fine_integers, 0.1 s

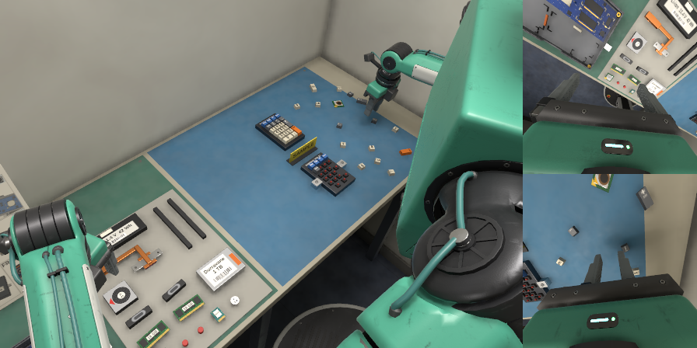R 240 -631 72, 10 -4 -99, -43 -90 0, 30. L 560 309 257, 0 0 -100, 0 -100 0, 110. Base. Camera 214 486 943, 21 -62 -76, -92 -39 6
24011,-63072,7193,30418,-6798,1663,3000,55989,30898,25699,31404,-3,-39,11000,0,0,0

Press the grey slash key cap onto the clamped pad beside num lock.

22869,-66301,5486,31285,-2380,1385,3000,55990,30877,25689,31404,-2,-27,11000,-8,-6,-4
